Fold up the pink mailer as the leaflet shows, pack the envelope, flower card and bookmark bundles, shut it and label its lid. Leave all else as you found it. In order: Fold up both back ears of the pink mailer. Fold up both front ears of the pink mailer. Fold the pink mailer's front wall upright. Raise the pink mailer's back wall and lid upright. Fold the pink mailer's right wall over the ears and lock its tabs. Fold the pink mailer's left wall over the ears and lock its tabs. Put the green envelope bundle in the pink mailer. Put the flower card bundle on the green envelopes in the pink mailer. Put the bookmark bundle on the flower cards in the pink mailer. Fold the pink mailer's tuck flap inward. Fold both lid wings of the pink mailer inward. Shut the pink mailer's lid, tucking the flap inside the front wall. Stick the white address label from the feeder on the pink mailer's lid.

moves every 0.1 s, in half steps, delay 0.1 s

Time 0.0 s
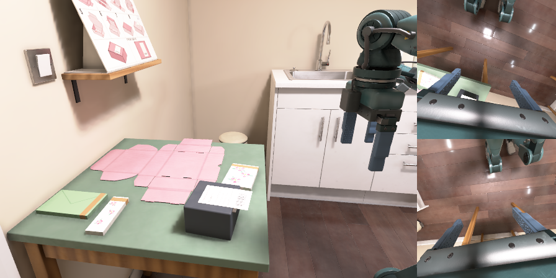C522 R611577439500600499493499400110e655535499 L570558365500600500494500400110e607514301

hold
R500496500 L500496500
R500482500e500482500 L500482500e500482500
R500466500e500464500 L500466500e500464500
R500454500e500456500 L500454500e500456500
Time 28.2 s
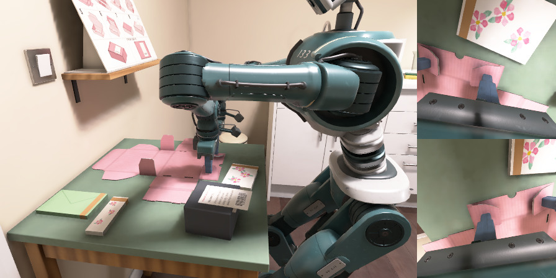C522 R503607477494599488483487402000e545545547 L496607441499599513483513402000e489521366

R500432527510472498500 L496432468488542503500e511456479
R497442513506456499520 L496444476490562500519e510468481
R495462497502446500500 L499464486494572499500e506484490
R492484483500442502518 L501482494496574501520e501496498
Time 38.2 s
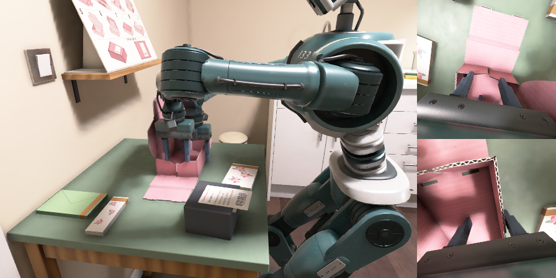C522 R486609466504599490598495483067e529545530 L472597441500600500401500517055e488520371

R503422530499518504480e517454535
R501428555499536504500e530464546 L501524506
R500446576502552501467e539470552
R500474595503566497500 Le499506504
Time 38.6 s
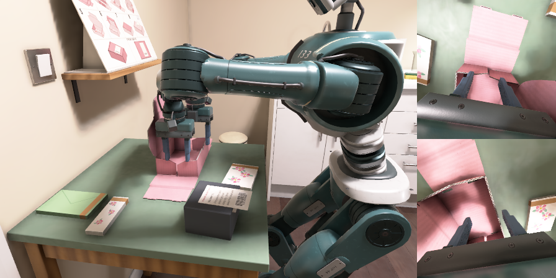C522 R487593472500599490595497468068e533536537 L472597441500600500401500517055e488520372

R501492607505578495463
R502506609504580493500
R501514607504576493473
R500524601505570495500
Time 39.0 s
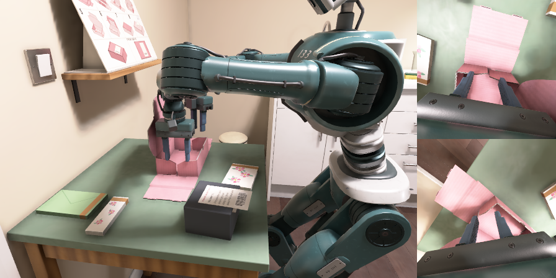C522 R487590494498600494564497423032e544533548 L472597441500600500401500517055e488519372

R501534590505560495486
R498544579505550497500
R497550571506542499492
R498552566504538499500
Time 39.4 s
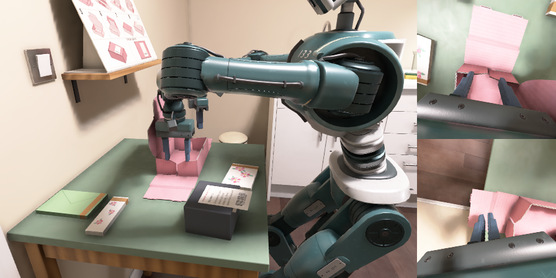C522 R488596514499600498522498402007e552535554 L472597441500600500401500517055e488519372

R498546558504536499500
R499534546504528499500
R499524529502518500500
R497512515e498496500
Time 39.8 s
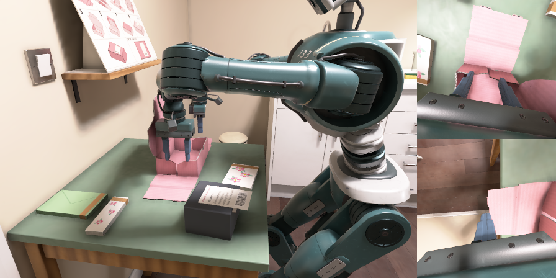C522 R488605527500600501496501400000e556539556 L472597441500600500401500517055e488519372

hold
hold
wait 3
R498504500
R496506501
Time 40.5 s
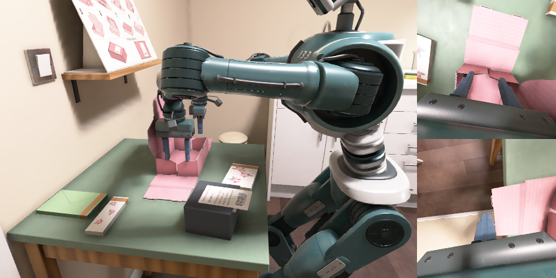C522 R488606529499600502492502400000e556538556 L472597441500600500401500517055e488519372

hold
hold
hold
R497514503499500496500 L501526504
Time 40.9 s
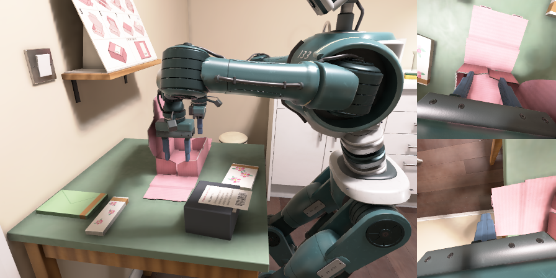C522 R488607529499600502492502400000e556538556 L472597441500600500401500517055e488519372

R495528505 L501528504
R496530501499500496500 L501530504
R496524493 L501532504
R495514487 L501532506
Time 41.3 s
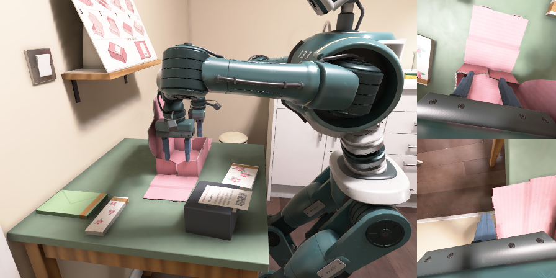C522 R487611529502600501492501400000e554540555 L472597441500600500401500517055e488520372

R495506489500500502500 L502532508
R496498493502500518500 L503532512
R498494499503500536500 L504532516
R498492499502500553500 L502532518
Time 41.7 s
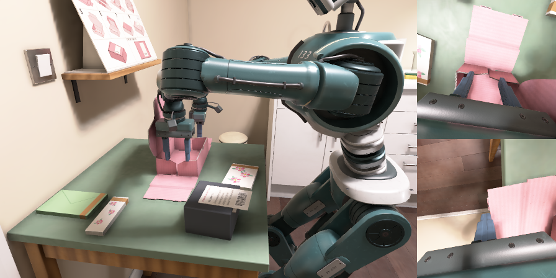C522 R487612527492600503492502400000e555541555 L472597442500600500402500517055e488520373

R497490497502502561500 L503532514
R499488496500516541500
R501488494491530513500 L502532508
R500486492472518488500
